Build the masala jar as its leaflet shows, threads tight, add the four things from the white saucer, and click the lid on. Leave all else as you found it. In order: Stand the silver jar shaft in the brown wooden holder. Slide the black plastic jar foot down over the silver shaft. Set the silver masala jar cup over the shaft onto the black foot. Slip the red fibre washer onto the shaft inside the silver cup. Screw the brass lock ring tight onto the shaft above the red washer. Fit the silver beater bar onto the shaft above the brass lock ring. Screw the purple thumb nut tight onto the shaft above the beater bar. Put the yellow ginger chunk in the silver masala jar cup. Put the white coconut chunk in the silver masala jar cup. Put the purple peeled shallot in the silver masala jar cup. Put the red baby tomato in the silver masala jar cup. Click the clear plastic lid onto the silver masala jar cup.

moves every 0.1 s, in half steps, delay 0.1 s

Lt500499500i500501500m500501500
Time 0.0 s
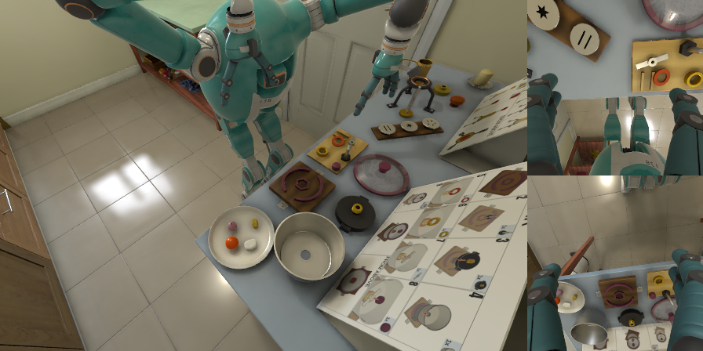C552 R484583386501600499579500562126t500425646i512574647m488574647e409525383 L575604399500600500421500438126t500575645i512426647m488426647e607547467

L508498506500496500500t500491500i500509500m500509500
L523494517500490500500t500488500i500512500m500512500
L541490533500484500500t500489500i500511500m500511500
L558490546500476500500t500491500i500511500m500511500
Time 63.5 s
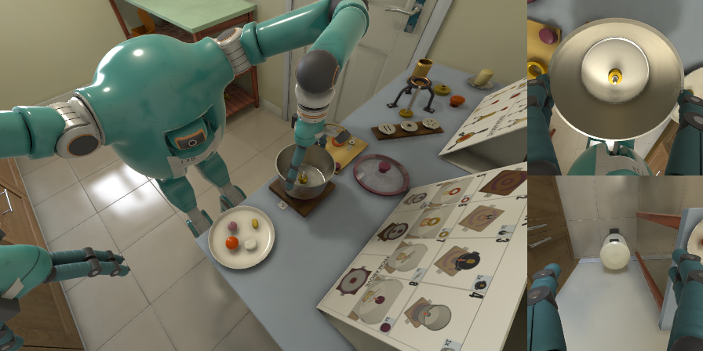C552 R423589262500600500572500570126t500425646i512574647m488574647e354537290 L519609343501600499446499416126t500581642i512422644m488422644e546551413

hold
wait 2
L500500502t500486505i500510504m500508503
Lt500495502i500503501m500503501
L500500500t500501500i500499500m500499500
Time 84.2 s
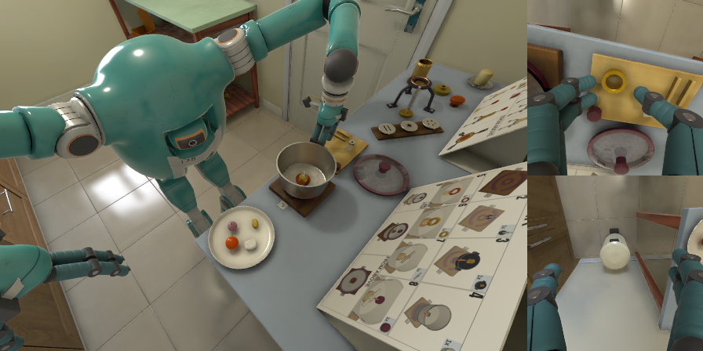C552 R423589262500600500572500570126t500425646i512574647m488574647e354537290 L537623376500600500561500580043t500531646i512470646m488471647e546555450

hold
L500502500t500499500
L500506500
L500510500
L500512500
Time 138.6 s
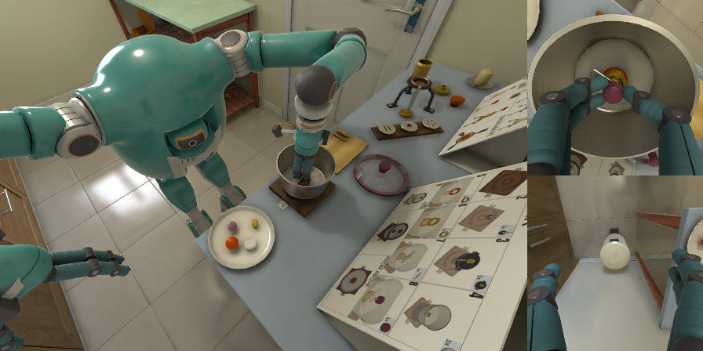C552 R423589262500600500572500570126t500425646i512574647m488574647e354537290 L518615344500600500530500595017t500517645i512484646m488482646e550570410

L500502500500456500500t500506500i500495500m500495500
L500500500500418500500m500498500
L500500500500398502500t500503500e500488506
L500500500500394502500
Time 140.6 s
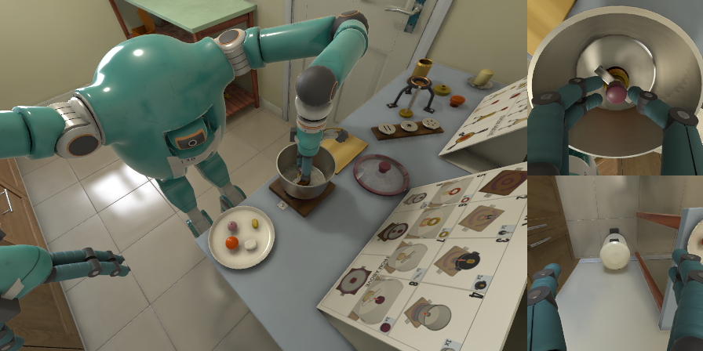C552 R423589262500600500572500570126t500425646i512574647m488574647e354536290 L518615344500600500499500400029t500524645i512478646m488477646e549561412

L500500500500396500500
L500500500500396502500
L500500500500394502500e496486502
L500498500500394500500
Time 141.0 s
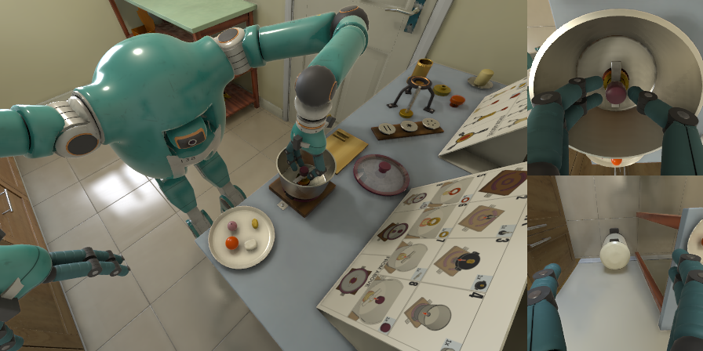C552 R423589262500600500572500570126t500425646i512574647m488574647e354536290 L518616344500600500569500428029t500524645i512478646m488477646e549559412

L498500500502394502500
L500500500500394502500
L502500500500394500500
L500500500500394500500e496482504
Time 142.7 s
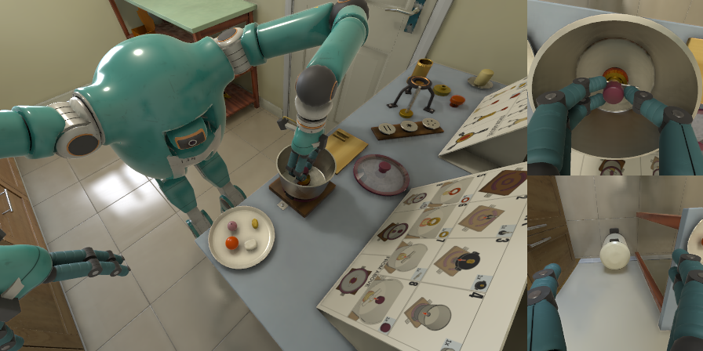C552 R423589262500600500572500570126t500425646i512574647m488574647e354536290 L518615344500600500566500575019t500519646i512482646m488482646e547553413

L500500500500588500500t500495498i500502499m500502499
L500500500500608498500t500489497i500505498m500504498e502508498
L500500500500612498500t500487496i500506497m500508497
L498500500500612498500t500493498i500504498m500506498
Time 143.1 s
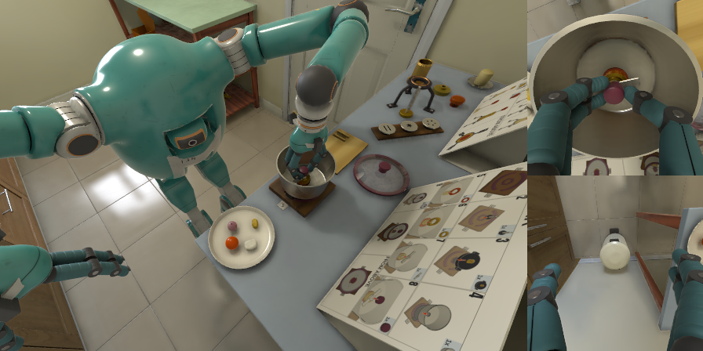C552 R423589262500600500572500570126t500425646i512574647m488574647e354536290 L518615344499600500591501541017t500518645i512485646m488483646e548555413

L500500500500612500500
L500500500500614500500
L500500500500612500500e502508500
L498500500500612498500
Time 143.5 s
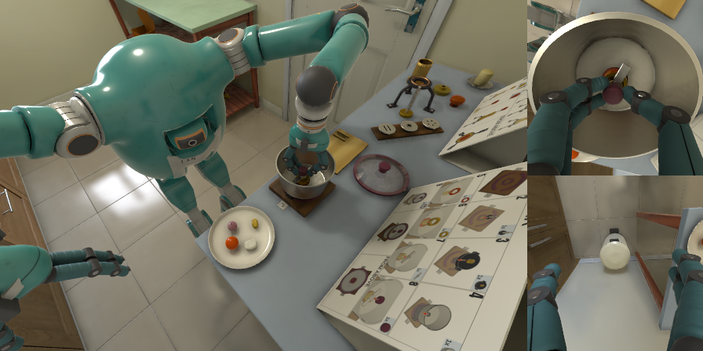C552 R423589262500600500572500570126t500425646i512574647m488574647e354536290 L518615344500600500587500450015t500516645i512485646m488483646e549558412

L498500502500612498500
L500500502500614500500
L500500500500614500500t500492497i500504499m500506498e504508500
L500500500500612498500t500491497i500505499m500507498
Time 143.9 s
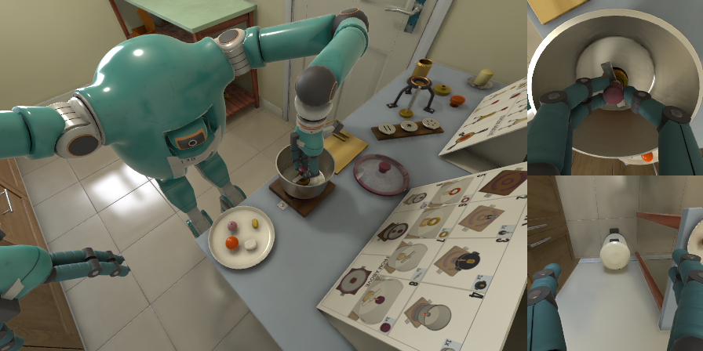C552 R423589262500600500572500570126t500425646i512574647m488574647e354536290 L518615343500600500522500402015t500516645i512485646m488483646e549561412

L500500502500612498500t500494498i500503499m500505498
L500500502500612500500
L500500502500612500500t500493497m500506498
L500500502500612500500t500492497i500504499e502506502
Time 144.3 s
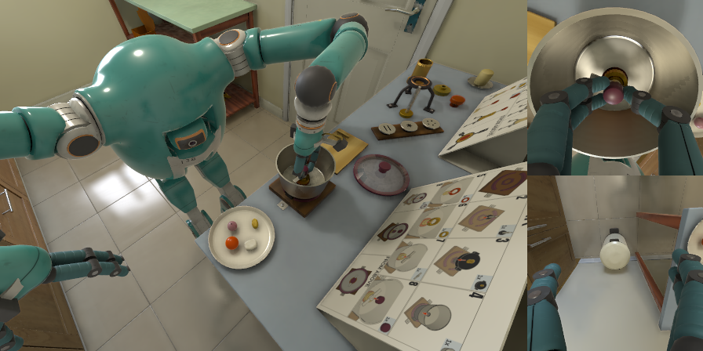C552 R423589262500600500572500570126t500425646i512574647m488574647e354537290 L518615343500600500443500418015t500517645i512485646m488483646e549563411

L502500500500612500500t500493497
L502500500500612500500t500492497
L500500500498612500500t500493497
L500500500498614498500t500493498i500503499e502508502
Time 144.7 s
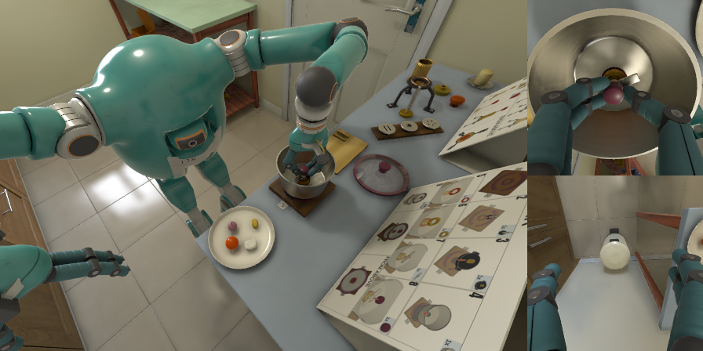C552 R423589262500600500572500570126t500425646i512574647m488574647e354537290 L518615343500600500403500476015t500517645i512485646m488484646e550565411

L500500500500614498500
L500498500500612500500
L500500500500612500500
L500500500500612500500e500504498
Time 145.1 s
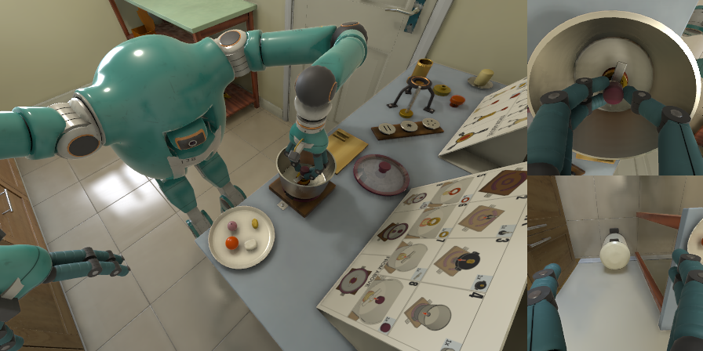C552 R423589262500600500572500570126t500425646i512574647m488574647e354537290 L518615344500600500423500564015t500516645i512485646m488483646e550567411

L500500500500612500500
L500500500500612500500
L500500500498606498500
L500500500498574498500
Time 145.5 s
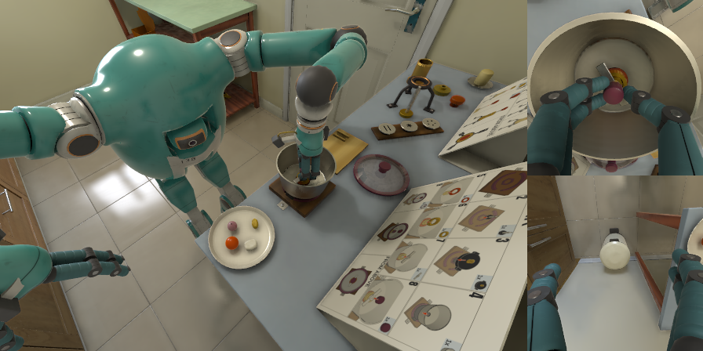C552 R423589262500600500572500570126t500425646i512574647m488574647e354537290 L518615344499600500495500600015t500516645i512485646m488483646e550569410

L500500500500538500500
L500500500502514500500
L500498500500504500500
hold
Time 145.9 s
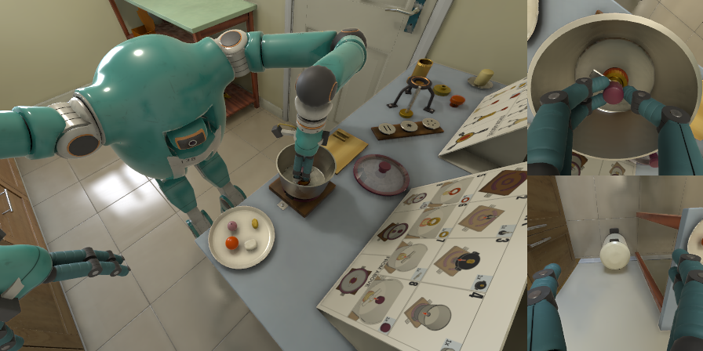C552 R423589262500600500572500570126t500425646i512574647m488574647e354537290 L518615344500600500531500595015t500516645i512485646m488483646e550571410

hold
L500500500t500495498i500502499m500504499
Lt500498500i500501500m500501500
Lt500501500i500499500m500499500
Lt500502500i500498500m500498500
L500502500t500503500i500496500m500497500
L500502500502492500500t500504500i500495500m500496500
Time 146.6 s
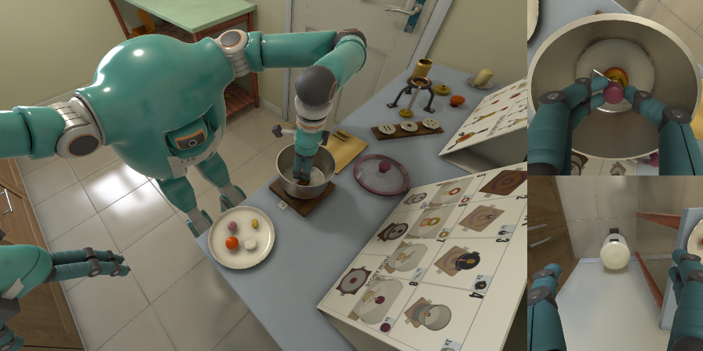C552 R423589262500600500572500570126t500425646i512574647m488574647e354537290 L518615344500600500531500595018t500518646i512484646m488482647e550571410

L500500500502456500500t500505500i500495500m500495500
L500500500500418500500i500496500m500497500e500490504
L500500500500398500500
L500500500500394500500
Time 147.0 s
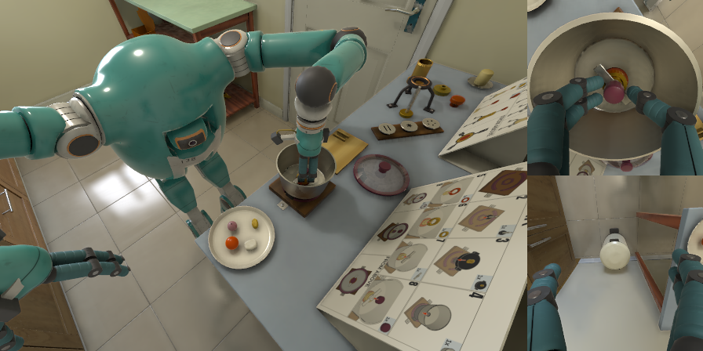C552 R423589262500600500572500570126t500425646i512574647m488574647e354537290 L518616344500600500491500600028t500523646i512478646m488477647e550570410

L500500498500394500500e498486500
L500500500500394502500
L500500500500394502500
L500500500500394500500
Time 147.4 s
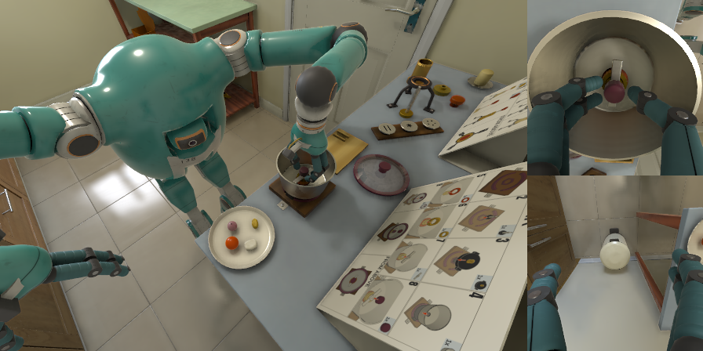C552 R423589262500600500572500570126t500425646i512574647m488574647e354537290 L518616344500600500423500564029t500524646i512478646m488477647e550567410

L500500500500394500500
L500500500500394500500e498486502
L498500500500394500500
L500498500500394500500
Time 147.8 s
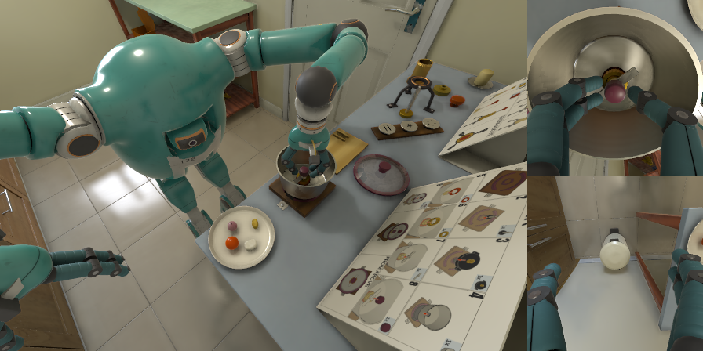C552 R423589262500600500572500570126t500425646i512574647m488574647e354537290 L518616344500600500400500501029t500524646i512478646m488477647e550566411

L500500500500394500500
L500500500500394500500e498486502
L500500500500394500500
L500498500500394502500
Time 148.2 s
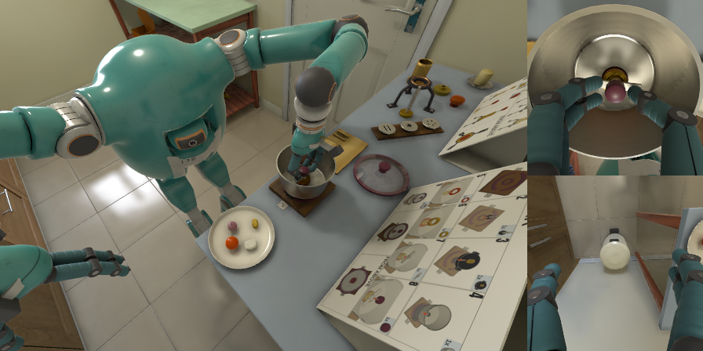C552 R423589262500600500572500570126t500425646i512574647m488574647e354537290 L518615343500600500436500423029t500524646i512478646m488477647e549563411

L500500500500394502500
L500500500500394500500
L500500500500394500500e498486502
L500500500500394500500
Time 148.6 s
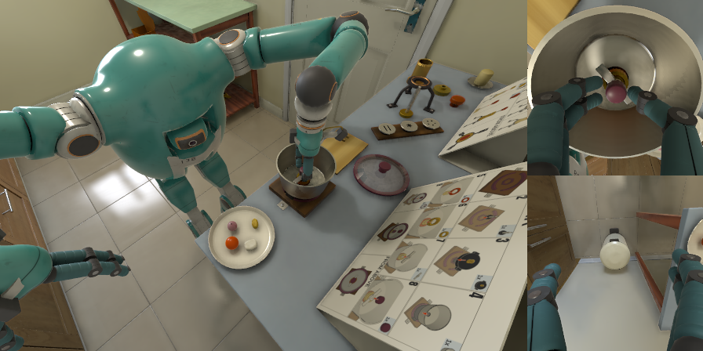C552 R423589262500600500572500570126t500425646i512574647m488574647e354537290 L518615344500600500508500400029t500524646i512478646m488477647e549562411

L500500500500394500500
L500502500500394502500e496486502
L500500500500396502500
L500500500500394500500
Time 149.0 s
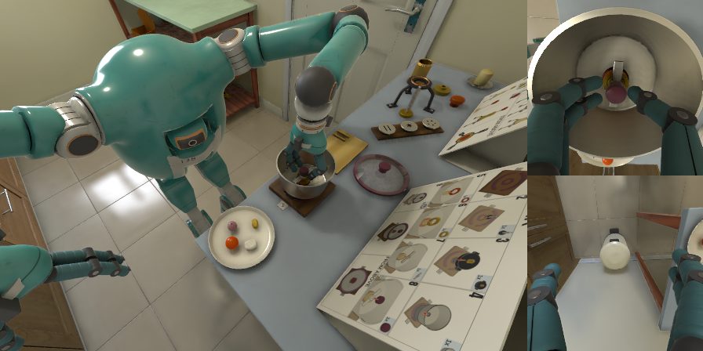C552 R423589262500600500572500570126t500425646i512574647m488574647e354536290 L518616344500600500576500435029t500524646i512478646m488477647e549559412

L500500500500394500500
L500500500500394502500
L500500500500394502500e496488500
L500500500502394500500
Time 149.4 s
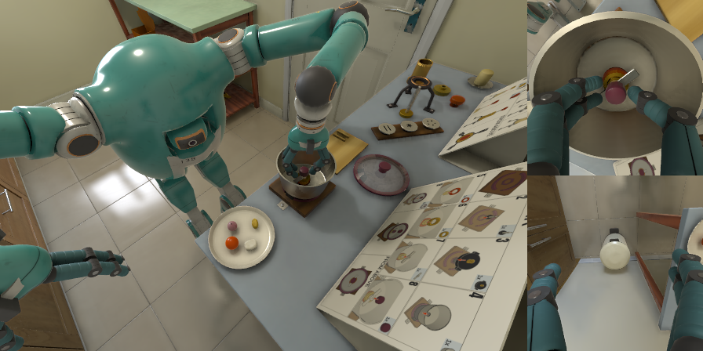C552 R423589262500600500572500570126t500425646i512574647m488574647e354536290 L518616344500600500600500508029t500524646i512478646m488477647e548557412

L500498500502394500500
L500498500500402500500
L500500500500438500500
L500500500500476500500
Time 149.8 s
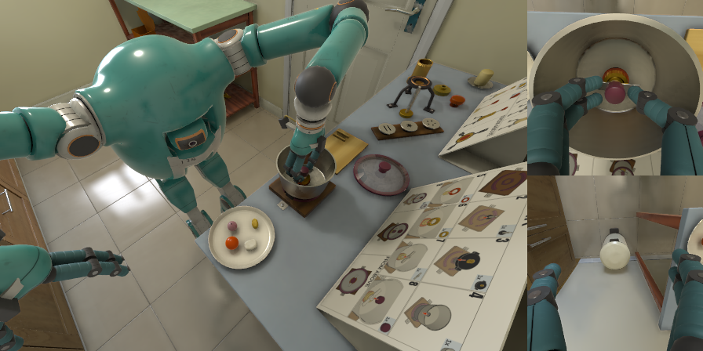C552 R423589262500600500572500570126t500425646i512574647m488574647e354537290 L518615344500600500570500572029t500524646i512478646m488477647e547554412

L500500500
hold
Lt500495500i500504500m500504500
Lt500494500m500505500
Li500504500m500505500
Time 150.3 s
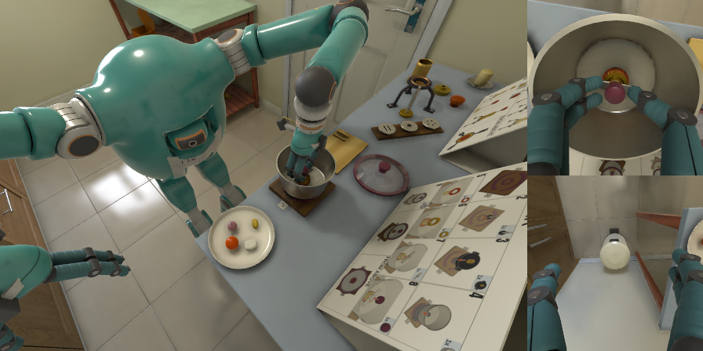C552 R423589262500600500572500570126t500425646i512574647m488574647e354537290 L518615344500600500566500575028t500523646i512478646m488478647e547554412

Lt500494500i500504500m500505500
Lt500500499i500504500m500505500
Li500504500m500502500
L500502500500508500500t500501499i500505500m500500499e498494500
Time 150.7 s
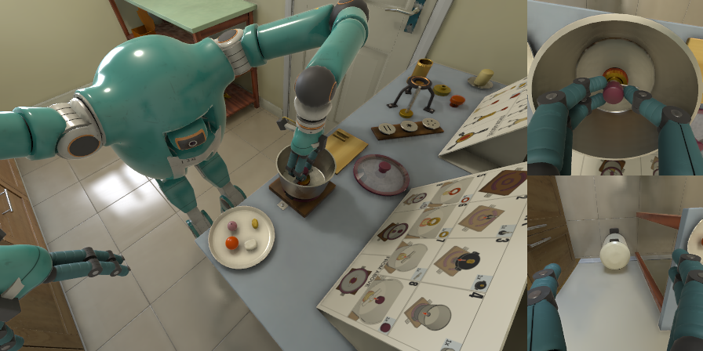C552 R423589262500600500572500570126t500425646i512574647m488574647e354537290 L518615344500600500566500575018t500518646i512483646m488483647e547554412

L500502500500548500500i500505500
L500500500500588500500t500497499i500501499m500502499
L500500500500608500500t500493498i500502499m500506499
L500500500500612500500t500489497i500504498m500509498
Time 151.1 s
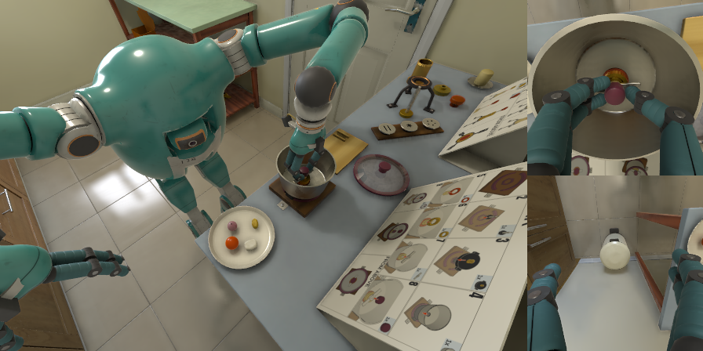C552 R423589262500600500572500570126t500425646i512574647m488574647e354537290 L518616344500600500582500557018t500520646i512486647m488483646e547555412

L500500500500612500500t500492498m500506499e502506500
L500500500500612500500m500506498
L500500500500612500500m500507498
L500500500500614500500
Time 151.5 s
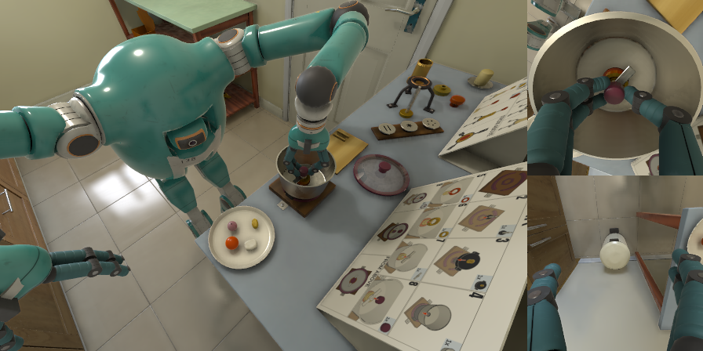C552 R423588262501600500572500570126t500425646i512574647m488574647e354536290 L518616344500600500595500469015t500518645i512486646m488484647e548557412

L500500500500614500500
L498500500498612500500
L498500500498612500500e502506500
L500500502500612498500
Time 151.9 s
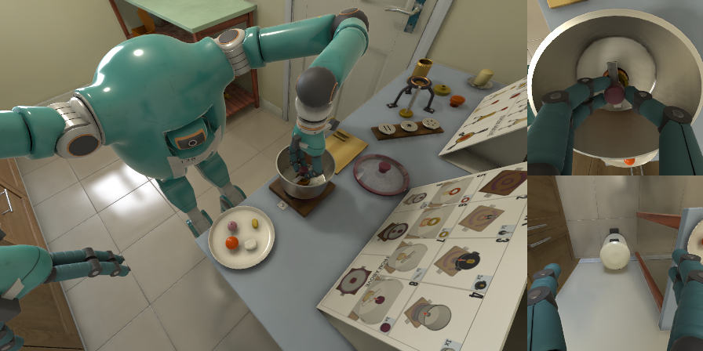C552 R423589262500600500572500570126t500425646i512574647m488574647e354536290 L518616344500600500551501414015t500518645i512487646m488485647e549561412

L500500502500612498500
L500500500500612500500
L500500500500614500500
L500500500500614500500e502508500
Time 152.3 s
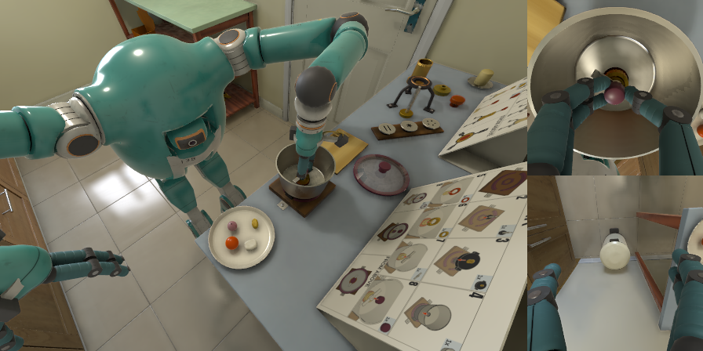C552 R423589262500600500572500570126t500425646i512574647m488574647e354536290 L518616344500600500461500408015t500518645i512487646m488485647e549563411

L500500502500612500500
L500500500498612500500
L500500500498612500500
L500500500500612498500e500506496
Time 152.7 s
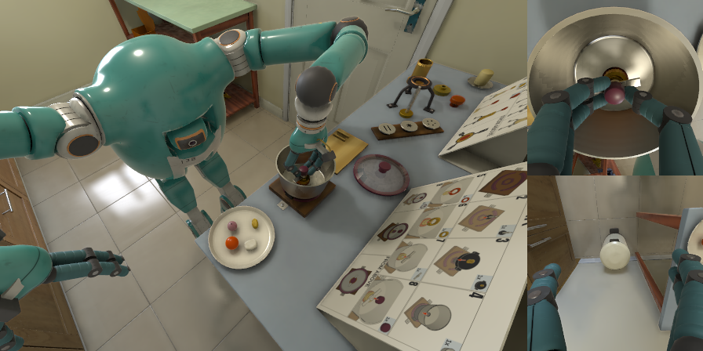C552 R423589262500600500572500570126t500425646i512574647m488574647e354537290 L518616344500600500406500467015t500518645i512487646m488485647e550565411

L500500500500614498500
L500500500500614500500
L500500500500612500500
L500500500500612500500e502506502
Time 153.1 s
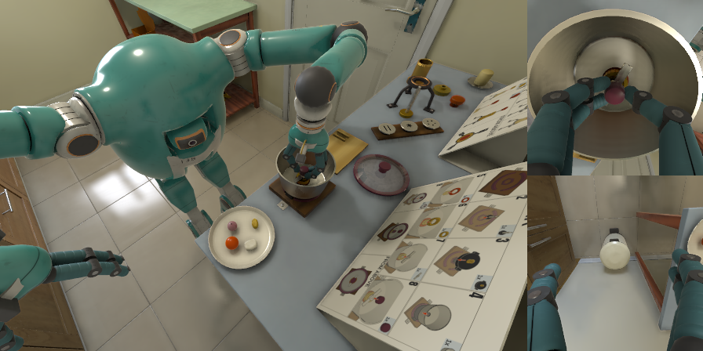C552 R423589262500600500572500570126t500425646i512574647m488574647e354536290 L518616344500600500412500547015t500518645i512487646m488485647e550567410

L500500500500612500500
L500500500500612500500
L500500500500614500500
L500500500500606500500
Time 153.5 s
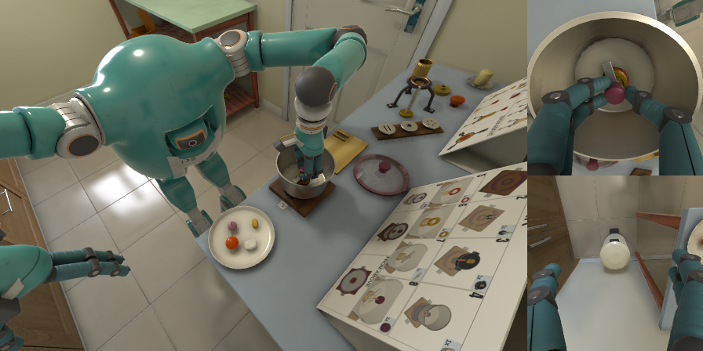C552 R423589262500600500572500570126t500425646i512574647m488574647e354537290 L518616344500600500475500597015t500518645i512487646m488485647e550569410

L500500500500574500500e500500500
L500500500500538500500
L500500502500514500500
hold
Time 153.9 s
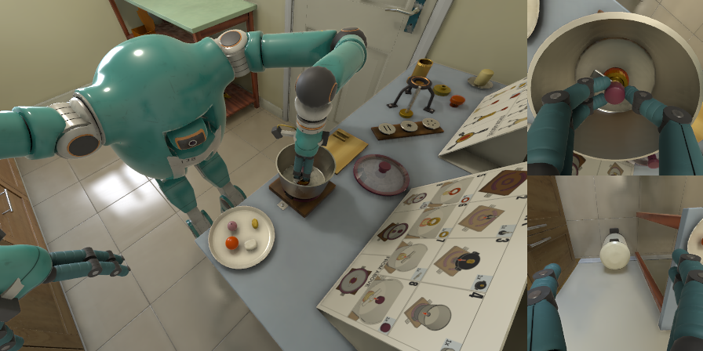C552 R423589262500600500572500570126t500425646i512574647m488574647e354537290 L518616343500600500530500595015t500518645i512487646m488485647e550570410

hold
L500500500t500495498i500502499m500505498
Lt500498500i500501500m500502500
Lt500501500i500499500m500499500
Lt500502500i500498500m500498500
Lt500503500i500496500m500497500
L500500500500494500500t500504500i500495500m500496500
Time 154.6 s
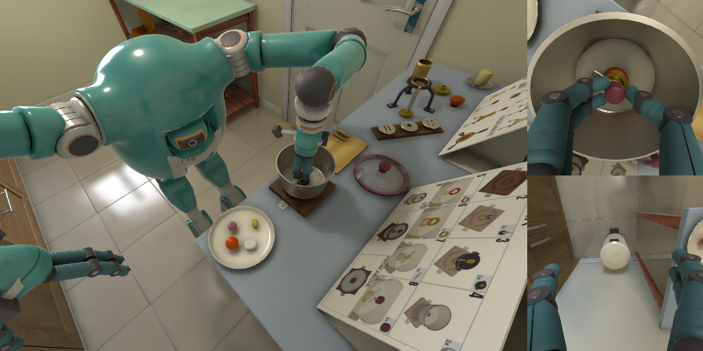C552 R423589262500600500572500570126t500425646i512574647m488574647e354537290 L518616344500600500531500595018t500519646i512485646m488483647e550570410

L500500500500456500500t500504500i500493500m500494500
L500500500500416500500
L500500500500398500500m500497500
L500500500500396500500
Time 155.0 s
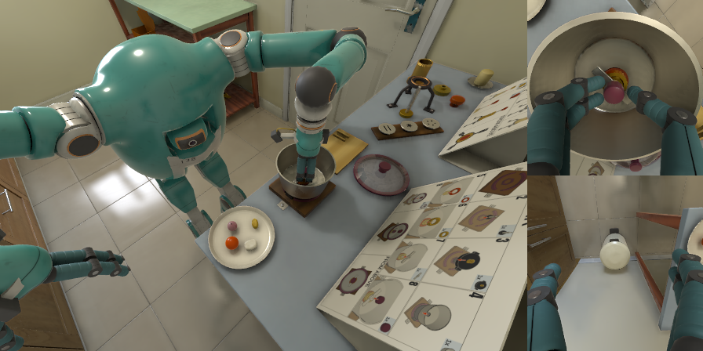C552 R423589262500600500572500570126t500425646i512574647m488574647e354537290 L518616344500600500501500600028t500523646i512479646m488478647e550570410

L500500500500394500500e498486500
L500500500500394502500
L500500500500394502500
L500500500500394500500
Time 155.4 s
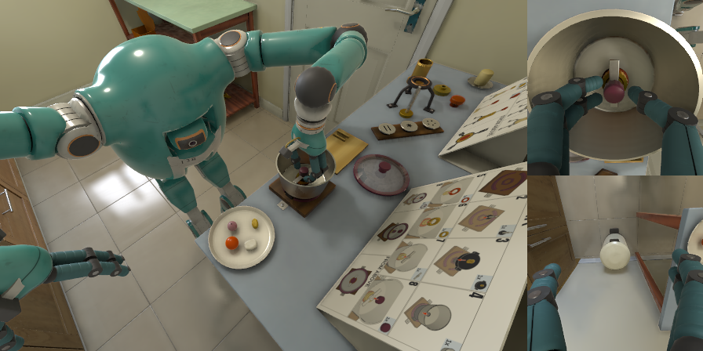C552 R423589262500600500572500570126t500425646i512574647m488574647e354537290 L518616344500600500430500572029t500524646i512478646m488477647e550568411

L500500500500394500500e498486502
L500500500500394500500
L500500500500394500500
L500500500500394502500
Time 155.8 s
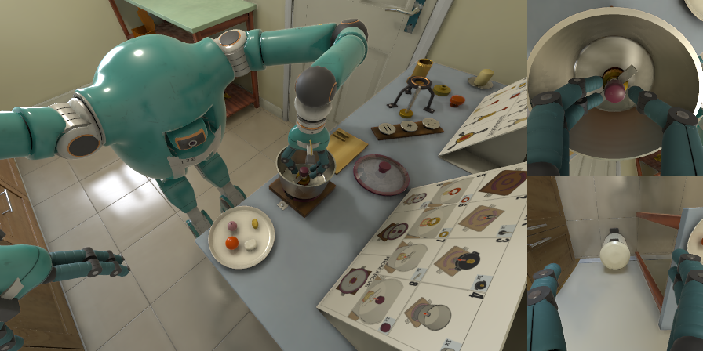C552 R423588262500600500572500570126t500425646i512574647m488574647e354537290 L518616344500600500400500502029t500524646i512478646m488477647e550565411

L500500500500394502500
L500500500500394500500e498486502
L500500500500394500500
L500498500500394500500
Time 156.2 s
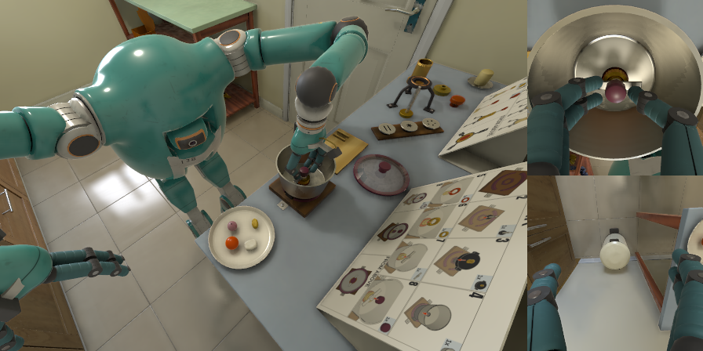C552 R423589262500600500572500570126t500425646i512574647m488574647e354537290 L518616344500600500428500431029t500524646i512478646m488477647e550564411

L500500500500394500500
L500500500500394502500e498486500
L500500500500394502500
L500500500502394500500
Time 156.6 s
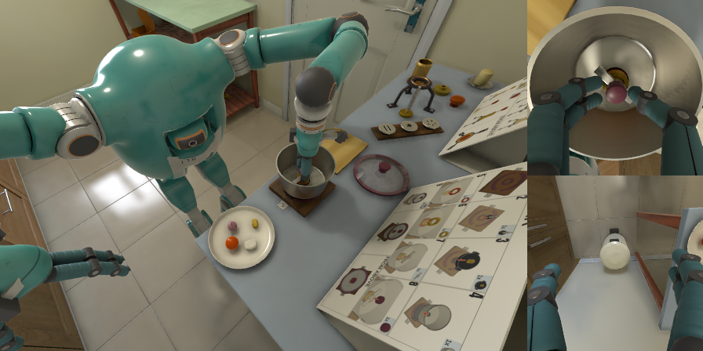C552 R423589262500600500572500570126t500425646i512574647m488574647e354537290 L518616344500600500488500401029t500524646i512478646m488477647e549561412

L500500500502394500500
L500500498500394500500e496484500
L500500500500394500500
L500500500500394500500
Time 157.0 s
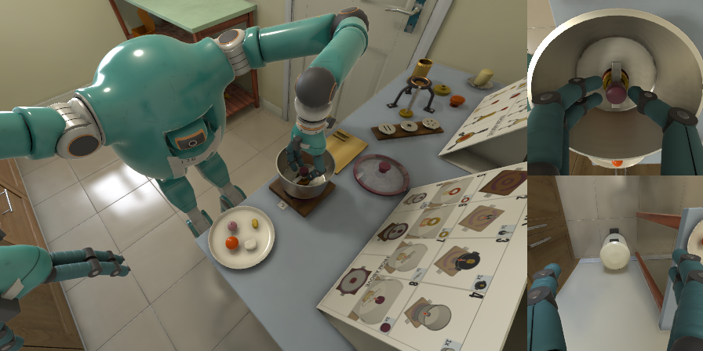C552 R423589262500600500572500570126t500425646i512574647m488574647e354536290 L518616344500600500569500428029t500524646i512478646m488477647e549559412

L500502500500394502500
L500500500500394502500
L500500500500394500500e496482504
L500498500500394500500
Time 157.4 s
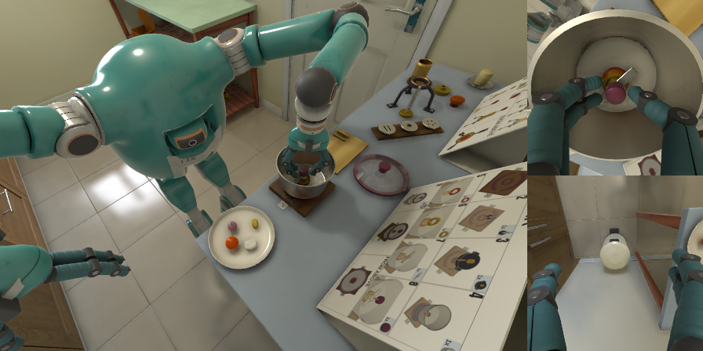C552 R423589262500600500572500570126t500425646i512574647m488574647e354536290 L518616344499600500600501498029t500524646i512478646m488477647e548557412

L500498500500394500500
L500500500500402500500
L500500500500438500500
L500500500500476500500
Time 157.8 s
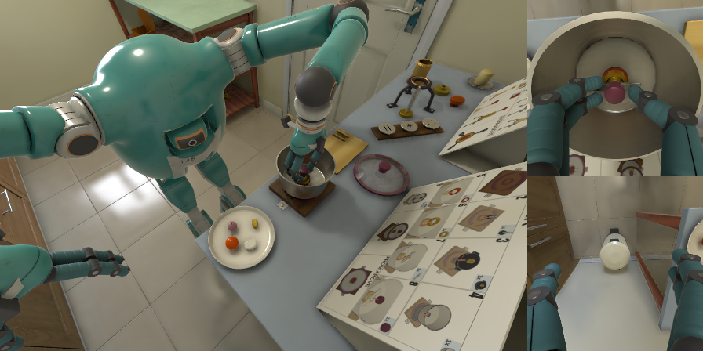C552 R423589262500600500572500570126t500425646i512574647m488574647e354536290 L518616344500600500574500567029t500524646i512478646m488477647e547554412

hold
hold
Lt500495500i500503500m500505500
Lt500494500i500504500
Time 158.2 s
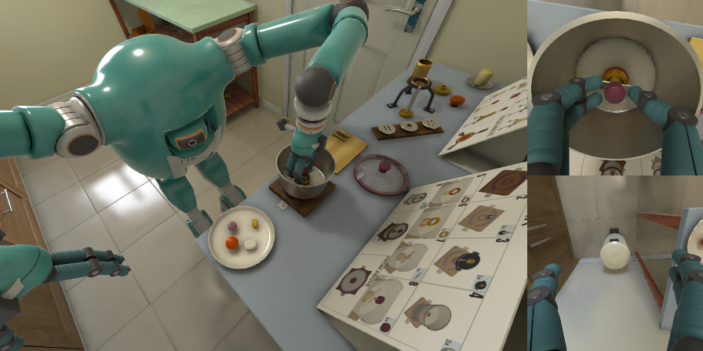C552 R423589262500600500572500570126t500425646i512574647m488574647e354536290 L518616344500600500566500575029t500524646i512478646m488477647e547554412

Lm500506500
Lt500494500i500504501m500506500
Lt500500499i500504501m500506500
Li500505500m500503499
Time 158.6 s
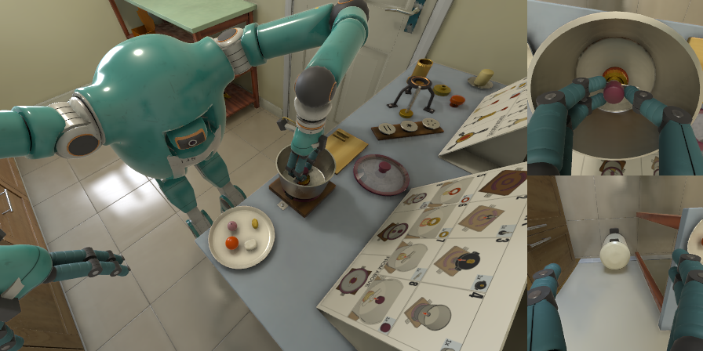C552 R423589262500600500572500570126t500425646i512574647m488574647e354536290 L518616344500600500566500575019t500518646i512482647m488483647e547554412

Lt500501499i500506499m500501499
Li500506499
Lt500494498i500505498m500505498
Lt500482493i500512495m500514495
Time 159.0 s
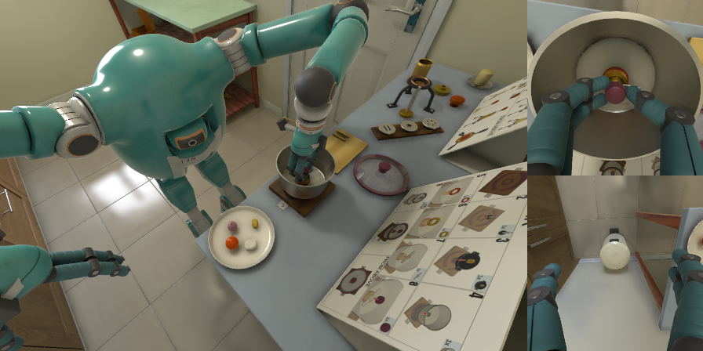C552 R423589262500600500572500570126t500425646i512574647m488574647e354536290 L518616344500600500566500575019t500521646i512486647m488484646e547554412

Lt500479491i500514494m500516494
Lt500478490i500516493m500516494
Lt500477489i500517492m500517493
Lt500478490i500518492m500518493
